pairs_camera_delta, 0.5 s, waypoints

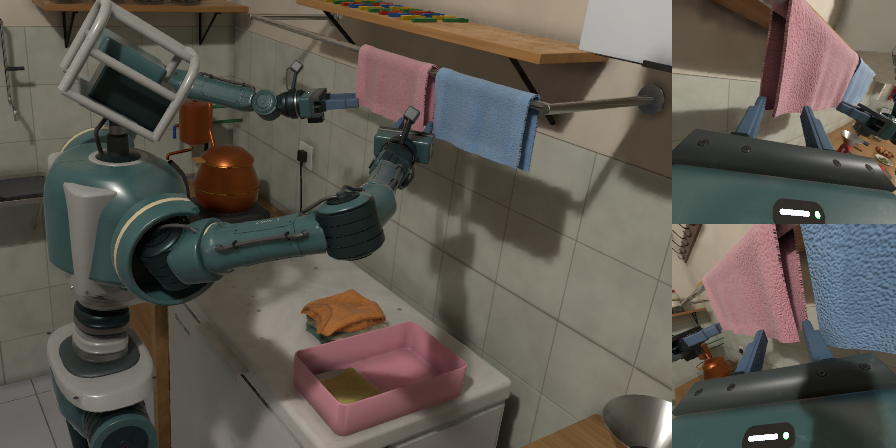R 164 -203 1436, 32 -51 80, 95 17 -27, 50. L 44 -284 1593, 98 -3 -17, -15 37 -92, 50. Base. Camera 927, 8 -92 -39

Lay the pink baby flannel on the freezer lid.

R: position x=+4 y=-7 z=+10 rotation rx=+0.1 ry=+0.1 rz=+0.0 | L: position x=+14 y=+0 z=-3 rotation rx=+0.0 ry=+0.0 rz=+0.0 | base forward=+0 left=+0 turn_left=+0.0
